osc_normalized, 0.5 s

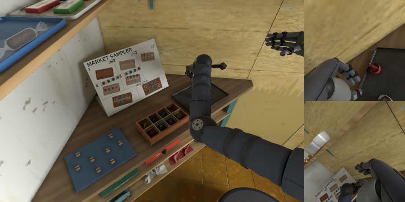R 440 3 418, 52 83 -19, 85 -53 0, 96, tips 15 -12 123, 21 106 124, 4 106 125, -13 107 122, -28 104 102. L 717 93 98, 7 5 -100, -90 43 -4, 13, tips 15 -33 125, 24 -61 125, 7 -61 125, -9 -41 66, -22 -39 59. Camera 125 591 693, 65 -26 -71, -41 -91 -3

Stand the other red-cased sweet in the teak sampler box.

[0.000, 0.000, 0.000, 0.000, 0.000, 0.000, -1.00, 0.000, 0.000, 0.000, 0.000, 0.000, 0.000, 0.000, 0.000, 0.000, 0.000, 0.000, 0.000, 0.000, 0.000, 0.000, 0.161, -0.389, -0.237, -0.009, 0.023, -0.359, 0.72, 0.000, 0.000, 0.000, 0.000, 0.000, 0.000, 0.000, 0.000, 0.000, 0.000, 0.000, 0.000, 0.000, 0.000, 0.000]
